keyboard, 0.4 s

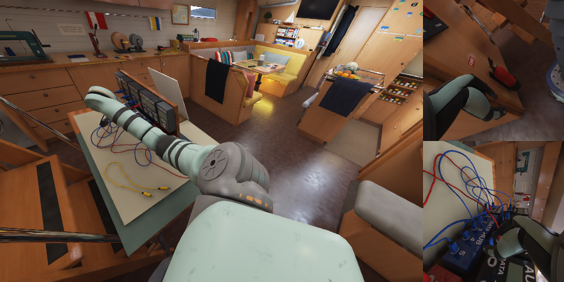R -356 392 600, 46 75 47, -71 0 70, 3, tips 14 29 104, 13 52 106, 6 38 52. L -191 877 -380, 0 100 0, 89 0 -46, 13, tips 13 -21 105, 13 -57 105, 5 -37 62. Base. Head -72 40. Camera 1415, 6 66 75, 100 -8 0

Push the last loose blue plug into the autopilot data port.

R> d8 w12 x3 thumb -1 -9 4 index -2 9 3
